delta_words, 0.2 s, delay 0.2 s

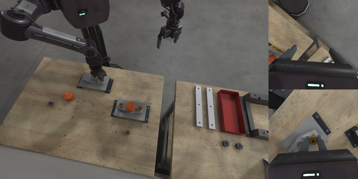R -219 807 503, 0 100 1, 71 1 -70, 27. L 210 620 646, 0 100 0, 91 0 41, 110. Base. Camera 896, 1 89 46, 100 -1 0

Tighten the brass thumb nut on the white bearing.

R left 1 near 1 cw 49 tipleft 1 close 12 L right 0 tipaway 0 B500500500
